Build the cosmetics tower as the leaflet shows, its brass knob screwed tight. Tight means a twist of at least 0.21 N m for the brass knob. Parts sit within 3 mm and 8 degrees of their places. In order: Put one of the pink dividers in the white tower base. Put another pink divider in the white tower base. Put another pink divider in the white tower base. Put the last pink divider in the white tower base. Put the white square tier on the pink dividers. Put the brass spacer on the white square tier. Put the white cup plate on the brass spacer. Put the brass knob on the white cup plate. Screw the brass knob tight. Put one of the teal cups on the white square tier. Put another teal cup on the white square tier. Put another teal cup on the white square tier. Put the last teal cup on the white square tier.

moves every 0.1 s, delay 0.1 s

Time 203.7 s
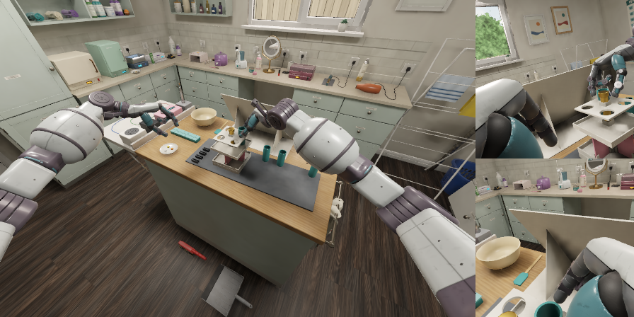C543 R509615422440578515523499597032t521521653i522594655m509554593e613604307 L424611418556583495432543441027t521475653i523409655m508446593e365589298 E500543

R508485499500504500500
R522496497500510500500
R535510494500516500500
R542517494500519500500e517512479
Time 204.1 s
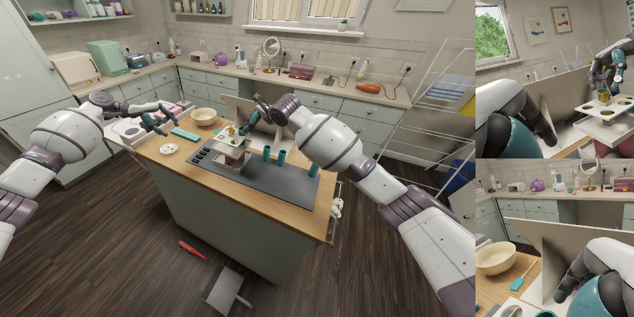C543 R513610422441578518529499596032t521521653i522594655m509554593e615604307 L424611418556583495432543441027t521475653i523409655m508446593e366588298 E500543

R543520494500521501500e515512479
R543521494500521500500
R539524494500520500500
R534528495500517500500
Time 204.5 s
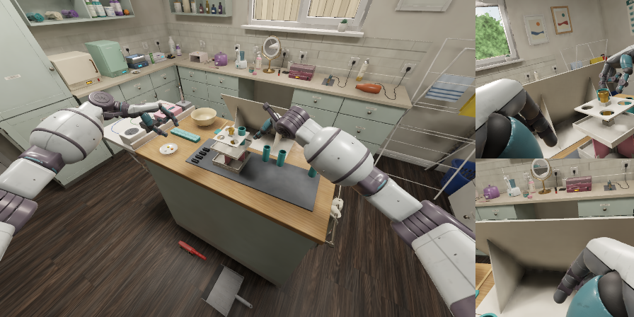C543 R530618420447578534554500584032t521521653i522594655m509554593e621609298 L424611418556583495432543441027t521475653i523409655m508446593e365589298 E500543

R524530497500513500500
R512527499e500509491
R502519500
R499510500
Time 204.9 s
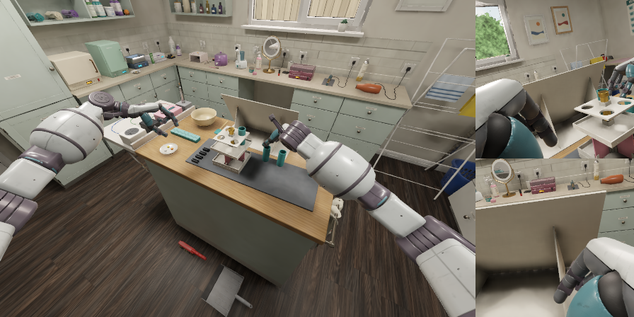C543 R540628419453577543568500574032t521521653i522594655m509554593e622614291 L424611418556583495432543441027t521475653i523409655m508446593e365589298 E500543

hold
R500500500
hold
R500501500
R500506501
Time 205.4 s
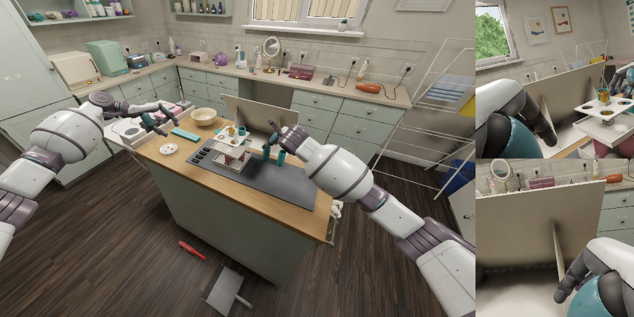C543 R540631419454578543568500573032t521521653i522594655m509554593e622615291 L424611418556583495432543441027t521475653i523409655m508446593e365589298 E500543

R500513501
R500518501
R499518500
R500517500
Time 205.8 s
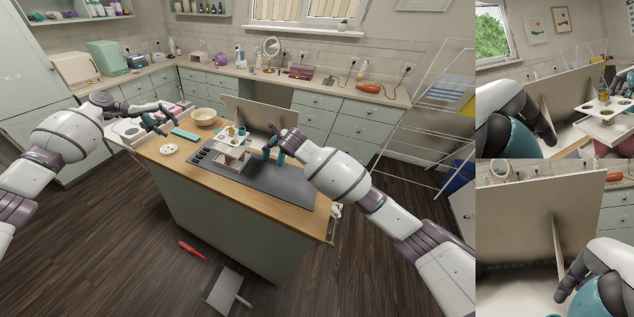C543 R540635419454578543568500573032t521521653i522594655m509554593e621617290 L424611418556583495432543441027t521475653i523409655m508446593e365589298 E500543

R500514499
R500509500
R500503500
hold
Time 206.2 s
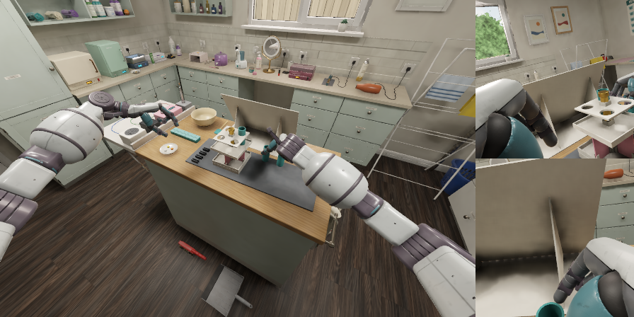C543 R540641419454578543568500573032t521521653i522594655m509554593e620619288 L424611418556583495432543441027t521475653i523409655m508446593e365588298 E500543

hold
Rt500504500i500496500
Rt500508500i501492500
Rt500511500i501490500
Rt500511500i501489500
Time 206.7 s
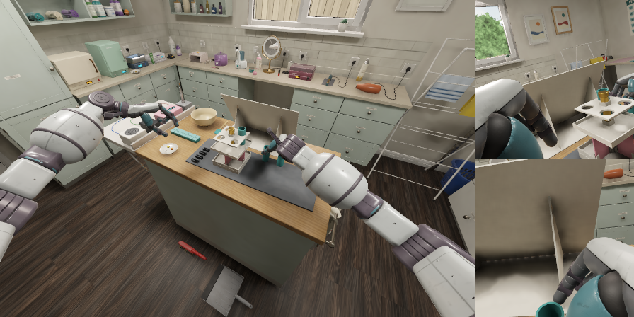C543 R540641419454578543568500573027t521525654i522591655m509554593e620619288 L424611418556583495432543441027t521475653i523409655m508446593e365589298 E500543

Rt500504500i500494500
Rt500500499i500498500
Rt501504498i501495498m500500499
Rt501510497i501491497m500499496
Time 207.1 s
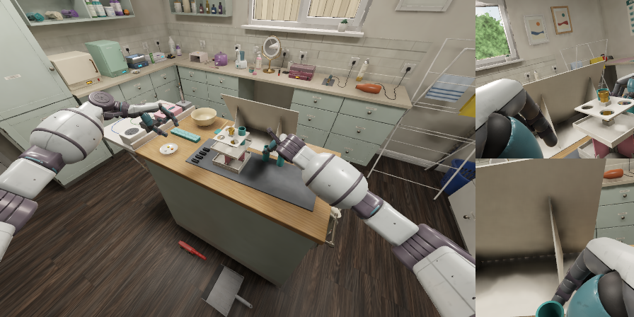C543 R540641419454578543568500573017t521531654i523584655m509554593e620619288 L424611418556583495432543441027t521475653i523409655m508446593e365589298 E500543

Rt501512497i502489497
Rm500500496
R500496500t501511498m500500496e502496503
R500488500i501490498m500500496e503493505
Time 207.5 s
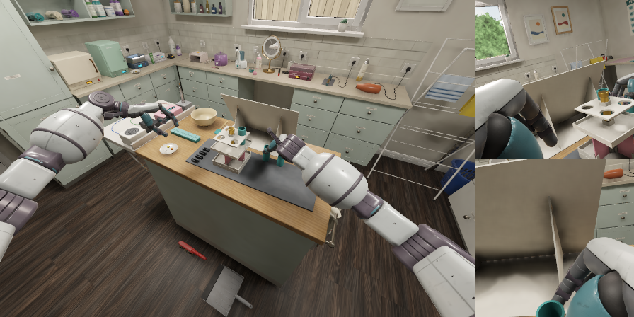C543 R540641419454578543568500573015t521532653i523582654m509554589e620619288 L424611418556583495432543441027t521475653i523409655m508446593e365589298 E500543

R500477500m500500496e503490507
R500467500e503488509
R500458500m500500496e503485512
R500451500e503483515
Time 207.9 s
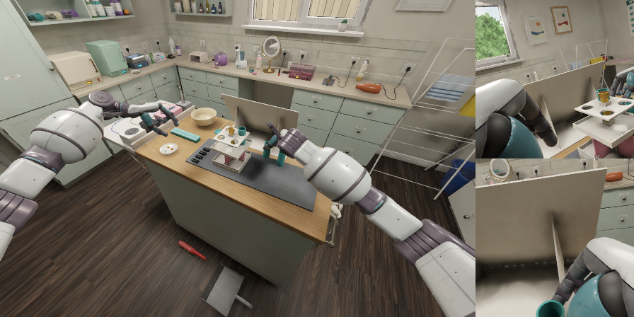C543 R540633419454577543568500573015t521533653i523583655m509554584e622616291 L424611418556583495432543441027t521475653i523409655m508446593e365588298 E500543

R498446500m500501497e501481517
R494445499499499500500e499480518
R485450496499497500500e495482519
R474456493500495500500m500501498e490485520
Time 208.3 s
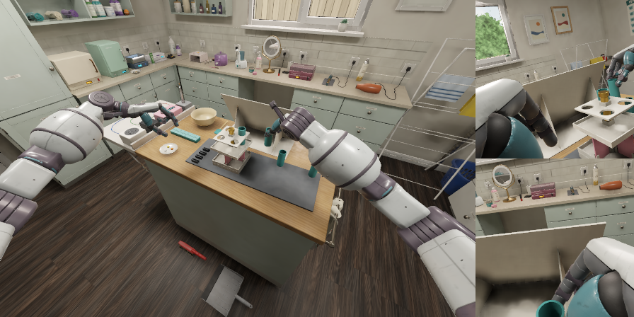C543 R539612419454578543568500573015t521533653i523583655m509555580e622608296 L424611418556583495432543441027t521475653i523409655m508446593e365588298 E500543

R463467489500493500500e486491519
R455476487500491500500e482495518
R451486485500491500500e480499516
R449493485500490500500e478501515
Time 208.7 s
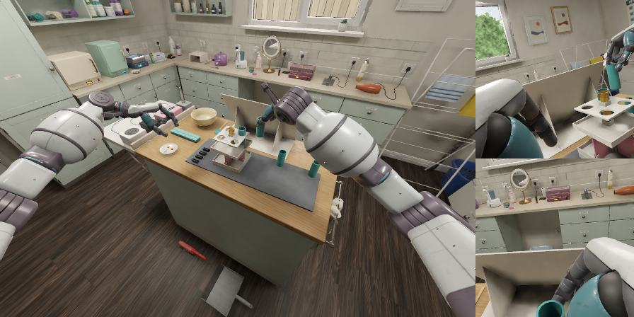C543 R526598415450578539561500579016t521533653i523583655m509556578e617604304 L424611418556583495432543441027t521475653i523409655m508446593e365589298 E500543

R450496485500490500500e478503514
R454496486499491501500e478502513
R463500489499493501500e482503508
R477506493e490505502
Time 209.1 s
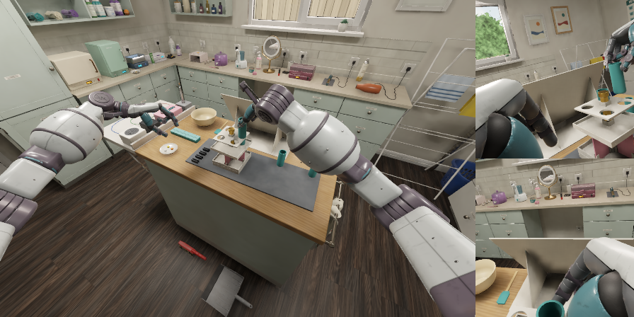C543 R506596408446578532550500586016t521533653i523583655m509556578e608605310 L424611417556583495432542441027t521475653i523409655m508446593e365589298 E500543

R491510497500498500500
R498508498
hold
R500499500
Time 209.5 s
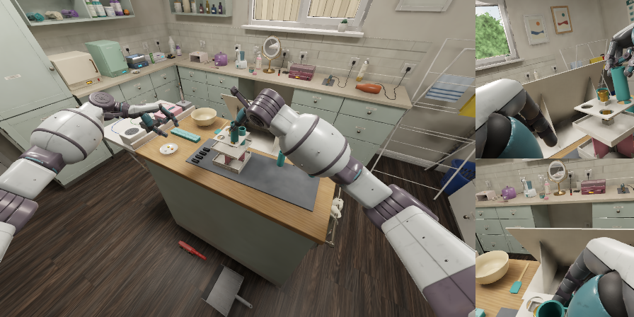C543 R500598407444578529547500588016t521533653i523583655m509556578e606607311 L424611418556583494432542441027t521475653i523409655m508446593e365589298 E500543

hold
hold
hold
R500500500501500500500
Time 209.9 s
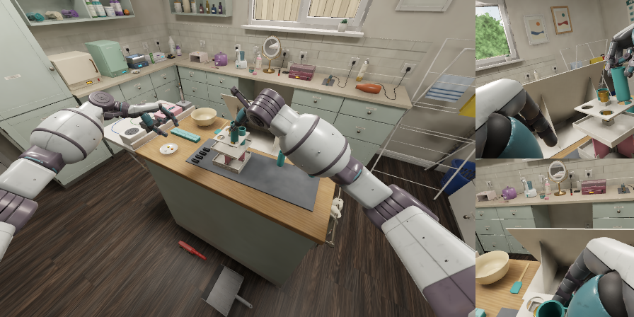C543 R500598407444578529547500588016t521533653i523583655m509556578e606607310 L424611418556583495432543441027t521475653i523409655m508446593e365589298 E500543

R500502499502500500500
R500503498502500500500
R499503497502500500500
R499503498502500500500
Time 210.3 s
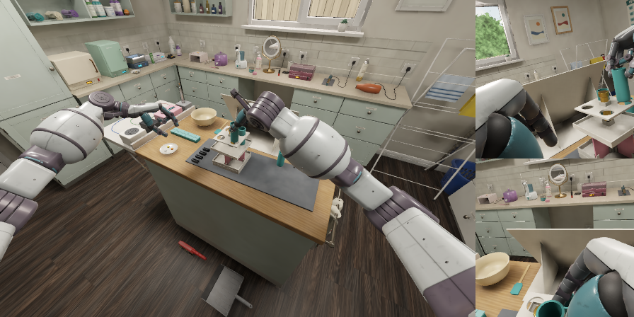C543 R500599406444577531547499588016t521533653i523583655m509556578e606607310 L424611418556583495432543441027t521475653i523409655m508446593e365589298 E500543

R500504499
R500504500
R500504500
R500505500
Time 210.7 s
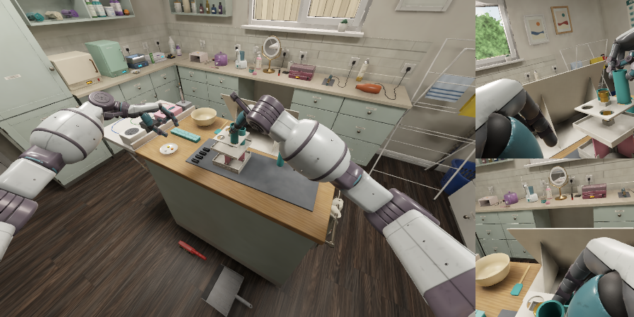C543 R499600406444577532547497588016t521533653i523583655m509556578e606609309 L424611418556583495432543441027t521475653i523409655m508446593e365589298 E500543

R500505500
R500503500
hold
hold
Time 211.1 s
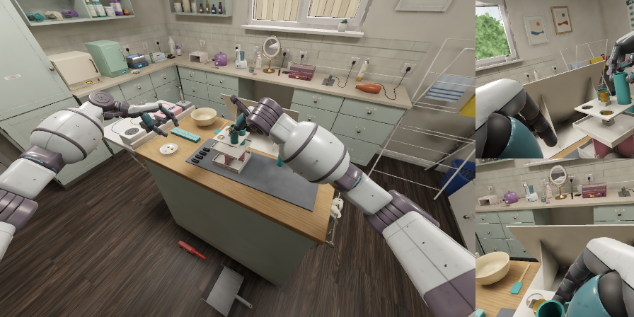C543 R499602406444577532547497588016t521533653i523583655m509556578e606609308 L424611418556583495432543441027t521475653i523409655m508446593e365589298 E500543

R500507500
R501515500
R501524500
R501525500e503508492
R500522500
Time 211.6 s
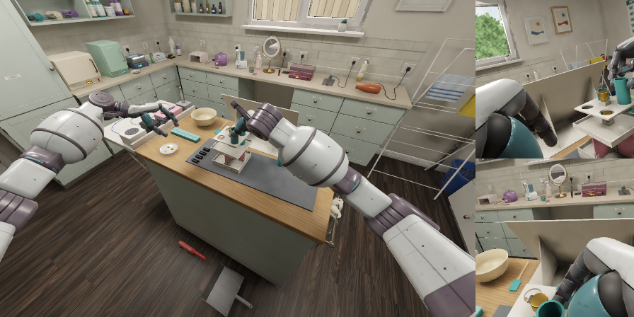C543 R500607406444577532547497588016t521533653i523583655m509556578e607612306 L424611418556583495432543441027t521475653i523409655m508446593e365589298 E500543

R500516500
R500511499
R500508500
hold
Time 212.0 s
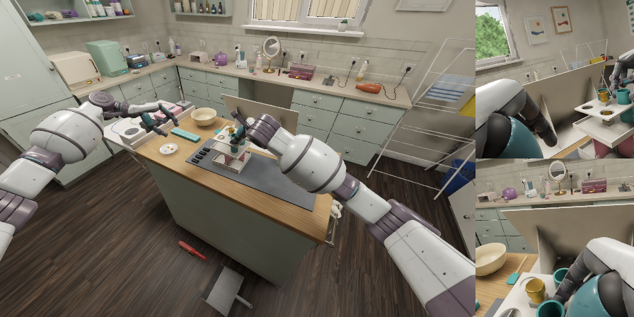C543 R499614406444577532547497588016t521533653i523583655m509556578e607614303 L424611418556583495432543441027t521475653i523409655m508446593e365588298 E500543

R500501500
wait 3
Rt501505499i501494499
Rt499500500i500499500
Rt500499500i500501500
hold
